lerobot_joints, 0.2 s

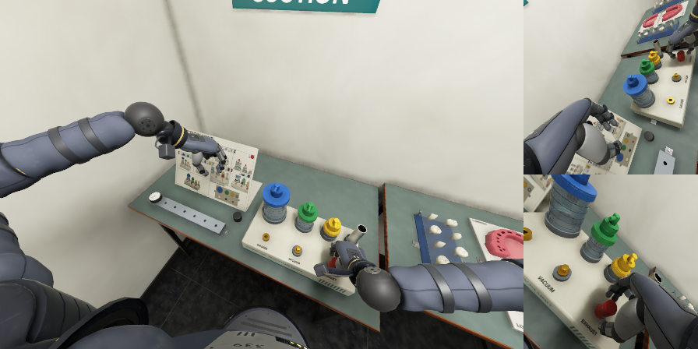R joints 74 53 -125 140 8 -80 110, 346 -182 875, -1 0 -100, 100 -3 -1, 40, tips 15 19 124, 24 75 125, 6 74 125, -10 41 66, -22 40 59. L joints 84 72 -80 117 94 -58 -6, 480 241 1081, 0 0 -100, -64 76 0, 26, tips 15 -26 124, 24 -67 125, 6 -67 126, -10 -40 66, -21 -39 60. Torso joints 760. Base. Camera 129 16 1472, 67 13 -73, 19 -98 0
{"right_j1.pos": 73.6, "right_j2.pos": 53.0, "right_j3.pos": -124.7, "right_j4.pos": 139.8, "right_j5.pos": 8.1, "right_j6.pos": -80.1, "right_j7.pos": 110.1, "right_grip.pos": 42, "right_thumb_x.pos": 14.9, "right_thumb_y.pos": 19.0, "right_thumb_z.pos": 124.2, "right_index_x.pos": 23.7, "right_index_y.pos": 74.7, "right_index_z.pos": 125.4, "right_middle_x.pos": 6.3, "right_middle_y.pos": 74.3, "right_middle_z.pos": 124.9, "right_ring_x.pos": -9.8, "right_ring_y.pos": 40.5, "right_ring_z.pos": 66.3, "right_little_x.pos": -21.7, "right_little_y.pos": 39.6, "right_little_z.pos": 59.1, "left_j1.pos": 84.2, "left_j2.pos": 72.2, "left_j3.pos": -80.3, "left_j4.pos": 117.0, "left_j5.pos": 93.9, "left_j6.pos": -57.5, "left_j7.pos": -6.2, "left_grip.pos": 27, "left_thumb_x.pos": 15.3, "left_thumb_y.pos": -26.4, "left_thumb_z.pos": 124.1, "left_index_x.pos": 23.9, "left_index_y.pos": -67.3, "left_index_z.pos": 125.3, "left_middle_x.pos": 6.0, "left_middle_y.pos": -67.3, "left_middle_z.pos": 125.5, "left_ring_x.pos": -9.8, "left_ring_y.pos": -40.0, "left_ring_z.pos": 66.0, "left_little_x.pos": -21.0, "left_little_y.pos": -39.3, "left_little_z.pos": 59.5, "t1.pos": 760.2, "forward.pos": 0.0, "left.pos": 0.0, "turn_left.pos": 0.0}

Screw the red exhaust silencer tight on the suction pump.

{"right_j1.pos": 75.6, "right_j2.pos": 63.0, "right_j3.pos": -124.8, "right_j4.pos": 138.4, "right_j5.pos": 6.4, "right_j6.pos": -56.7, "right_j7.pos": 86.2, "right_grip.pos": 42, "right_thumb_x.pos": 15.0, "right_thumb_y.pos": 19.1, "right_thumb_z.pos": 124.2, "right_index_x.pos": 23.7, "right_index_y.pos": 75.4, "right_index_z.pos": 125.3, "right_middle_x.pos": 6.3, "right_middle_y.pos": 74.3, "right_middle_z.pos": 124.9, "right_ring_x.pos": -9.8, "right_ring_y.pos": 40.6, "right_ring_z.pos": 66.5, "right_little_x.pos": -21.2, "right_little_y.pos": 39.7, "right_little_z.pos": 58.3, "left_j1.pos": 84.2, "left_j2.pos": 72.2, "left_j3.pos": -80.3, "left_j4.pos": 116.9, "left_j5.pos": 93.9, "left_j6.pos": -57.5, "left_j7.pos": -6.3, "left_grip.pos": 27, "left_thumb_x.pos": 15.3, "left_thumb_y.pos": -25.8, "left_thumb_z.pos": 124.6, "left_index_x.pos": 23.8, "left_index_y.pos": -66.9, "left_index_z.pos": 125.3, "left_middle_x.pos": 5.9, "left_middle_y.pos": -67.3, "left_middle_z.pos": 125.5, "left_ring_x.pos": -9.9, "left_ring_y.pos": -40.0, "left_ring_z.pos": 65.9, "left_little_x.pos": -21.5, "left_little_y.pos": -39.3, "left_little_z.pos": 59.0, "t1.pos": 760.4, "forward.pos": -0.1, "left.pos": 0.0, "turn_left.pos": 0.0}
